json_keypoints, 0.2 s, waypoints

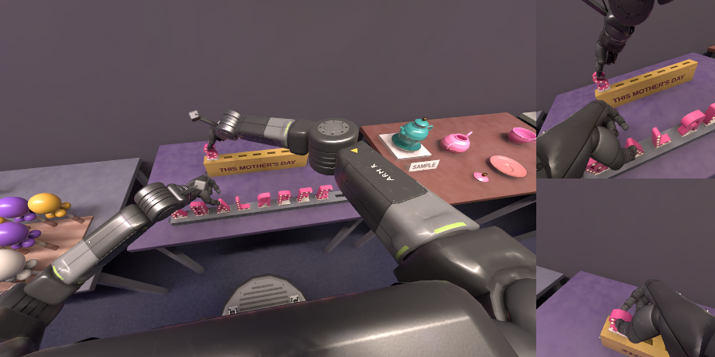R 644 143 925, 2 50 -86, 100 -2 2, 5, tips 16 32 124, 16 60 126, 7 45 63, -10 43 56, -22 42 51. L 421 116 882, 0 -43 -90, -100 -1 0, 17, tips 15 -24 124, 15 -69 125, 6 -43 74, -10 -40 66, -22 -39 60. Base. Head -8 52. Camera 75 -9 1416, 60 -9 -80, -15 -99 0
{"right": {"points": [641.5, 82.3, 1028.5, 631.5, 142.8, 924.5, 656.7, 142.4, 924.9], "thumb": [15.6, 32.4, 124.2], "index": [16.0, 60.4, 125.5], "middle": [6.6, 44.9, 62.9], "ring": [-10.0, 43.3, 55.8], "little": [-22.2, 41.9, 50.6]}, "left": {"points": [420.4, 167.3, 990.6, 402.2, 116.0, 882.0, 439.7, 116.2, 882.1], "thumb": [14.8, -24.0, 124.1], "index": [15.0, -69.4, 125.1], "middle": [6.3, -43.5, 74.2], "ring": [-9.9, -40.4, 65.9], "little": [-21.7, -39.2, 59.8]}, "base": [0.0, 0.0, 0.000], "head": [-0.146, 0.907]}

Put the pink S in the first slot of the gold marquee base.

{"right": {"points": [641.4, 82.0, 1026.2, 634.1, 142.4, 922.3, 654.1, 142.0, 922.6], "thumb": [17.0, 43.4, 121.1], "index": [17.5, 49.8, 122.3], "middle": [6.6, 44.4, 63.1], "ring": [-10.3, 42.6, 56.0], "little": [-21.8, 42.0, 50.7]}, "left": {"points": [420.4, 167.4, 990.2, 402.0, 116.2, 881.6, 439.8, 116.4, 881.7], "thumb": [14.3, -23.9, 124.2], "index": [15.6, -69.1, 125.4], "middle": [7.0, -43.5, 74.2], "ring": [-10.0, -39.8, 65.9], "little": [-21.3, -39.1, 59.1]}, "base": [-0.1, -0.1, 0.000], "head": [-0.144, 0.906]}
